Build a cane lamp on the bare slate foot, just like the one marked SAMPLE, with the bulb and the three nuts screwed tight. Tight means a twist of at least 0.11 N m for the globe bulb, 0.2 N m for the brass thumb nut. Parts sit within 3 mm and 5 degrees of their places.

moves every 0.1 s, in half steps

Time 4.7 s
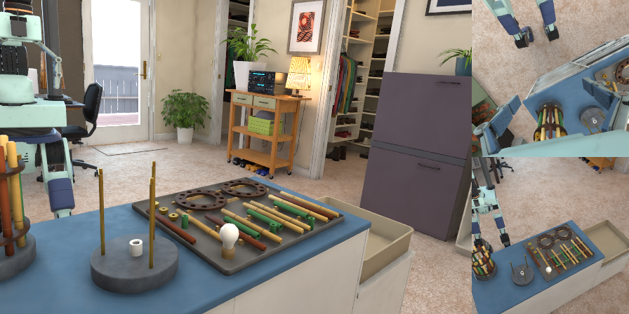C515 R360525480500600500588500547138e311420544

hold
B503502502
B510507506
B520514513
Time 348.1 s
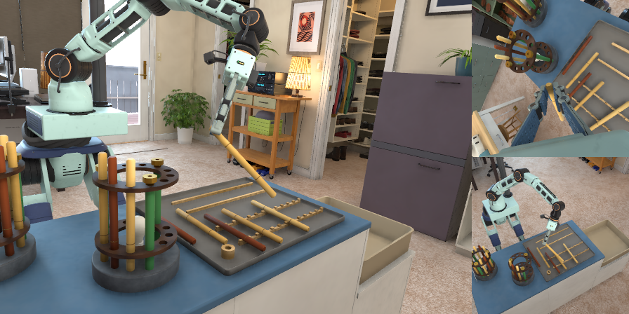C515 R490536448471586459485538591014e436455520

R461420419494464547500e510520473
R461420419494464545500e506516475
R461418419496464545500e504512480
R463420419496464547500e499508484
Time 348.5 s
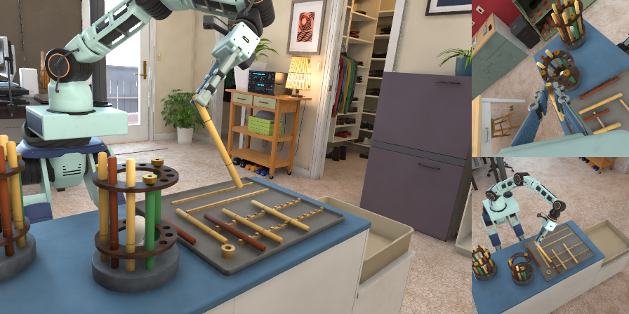C515 R483520432458575448453531582014e437458515

R463420419494462547500
R463418419494462547500
R463426423494464543500
R468444430495468539500
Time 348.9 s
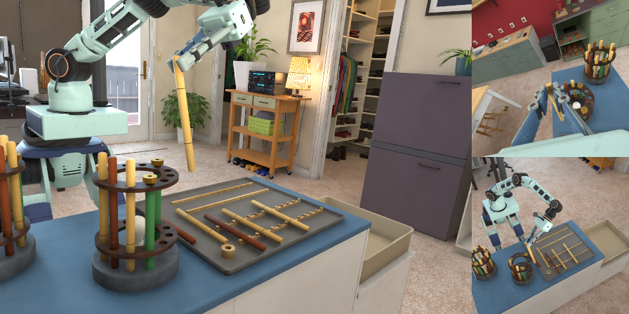C515 R473500412452555431422509561014e435456512

R480486456496478526500
R492522481497490512500
R500524496
hold
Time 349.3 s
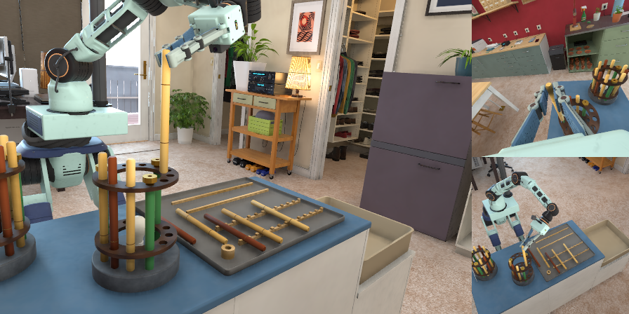C515 R471501406453547425415500553014e435455512

R500500502502500500500
hold
R500502500
hold
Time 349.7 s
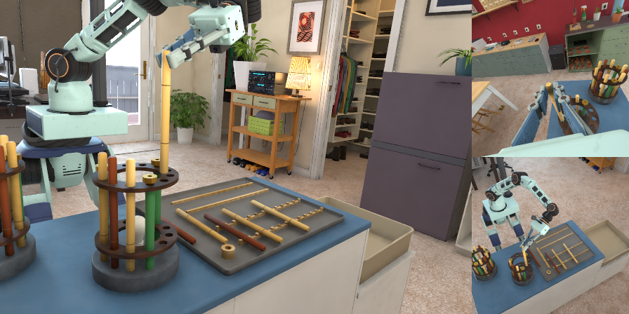C515 R471501406453547425415499553014e435455512

hold
hold
R500502500
R502506500
R502510500
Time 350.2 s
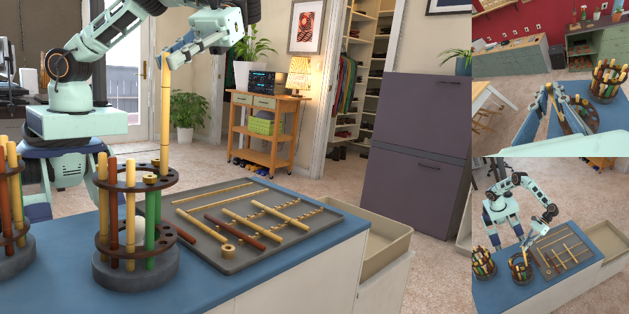C515 R471502406453547425415499553014e435456512

R502512500
R502512500
R502510500
R500510500
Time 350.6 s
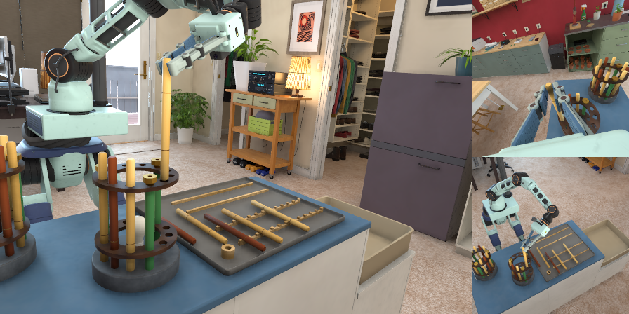C515 R471504406453547425415499553014e435456512

R500512500
R500512500
R500510500
hold
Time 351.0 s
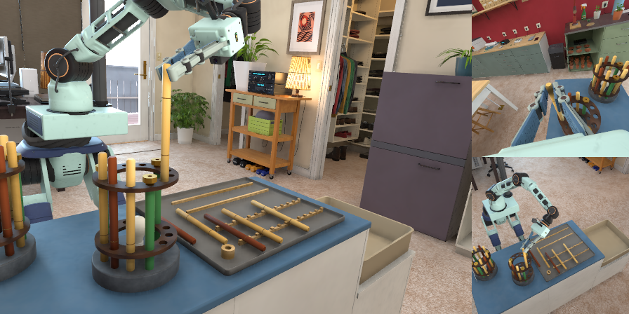C515 R471507406453547425415499553014e436457512

R500502500
hold
hold
R500506500
R500522500
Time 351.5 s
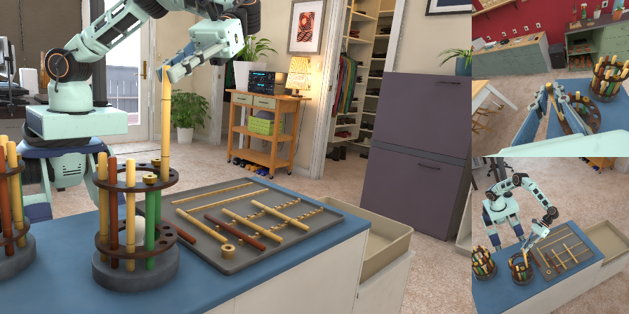C515 R471508406453548426415499553014e436457512

R500546500
R500570500
R500586500
R500592500
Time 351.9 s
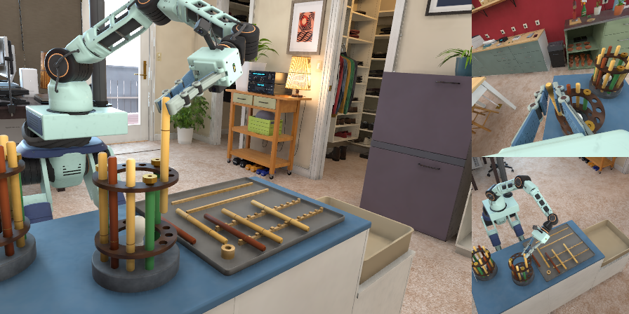C515 R471524406453547425415499553014e439462512

R500586502
R500568502500500498500
R500552500
R500538500
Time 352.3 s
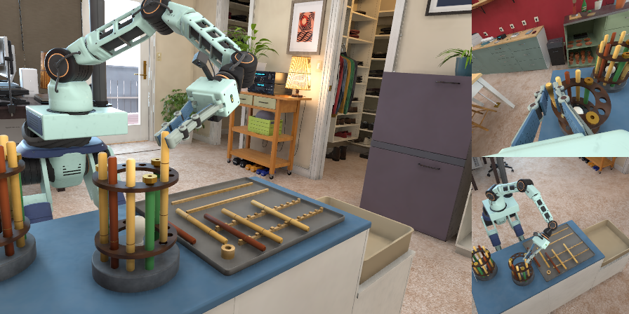C515 R470537406453547425415500553014e443468512

R500536500
R502544500
R502544498
R502532500
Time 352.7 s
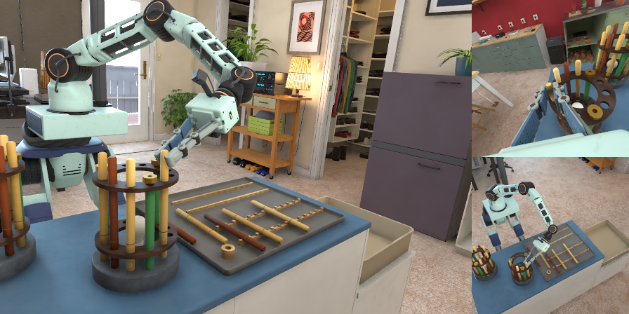C515 R470546406453547426415500553014e445473511

R502518500
R502508500
hold
hold
R502500500500500500510
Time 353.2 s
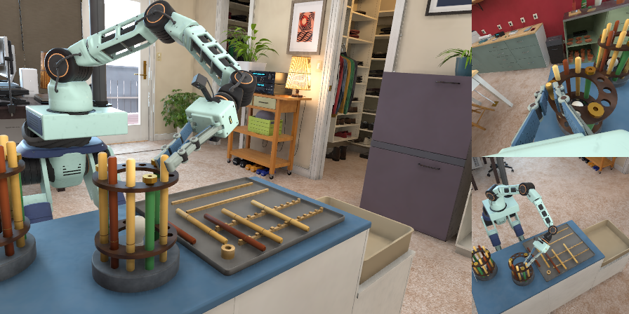C515 R470548406453547426415500553014e445474510

R502500500500500500507
hold
hold
hold
hold
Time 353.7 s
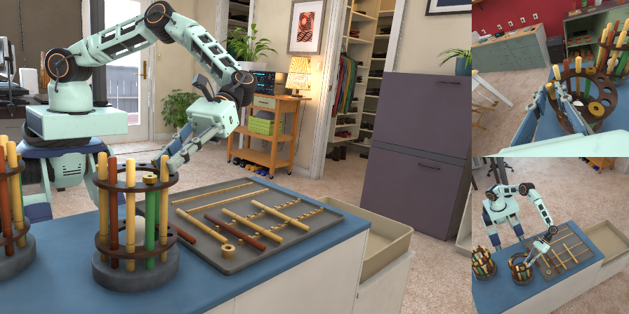C515 R471548406453547426415500553022e445474510

R507492513
R519482533500500498506
R535480559501506490500
R545488578500516480500
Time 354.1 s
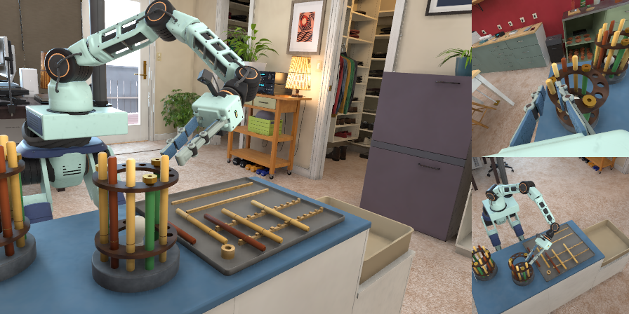C515 R475545413453549426416503555028e445472514

R547510582501524468500
R541530577504530457500
R536538573504534453500
R536538573504536453500
